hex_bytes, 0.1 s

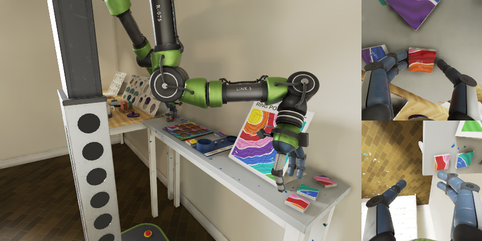R 287 299 444, 16 98 -6, 77 -9 63, 63, tips 0 -41 146, 12 39 147, -12 39 147. L -68 402 1337, 1 100 1, -42 2 -91, 60, tips 0 39 146, 12 -38 147, -12 -38 147. Base. Camera 420, 0 30 95, 100 0 0

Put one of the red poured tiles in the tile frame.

8008008008008008008038008008008008008008008008008008008008008008009AB8007DC800800824801800824800800800800
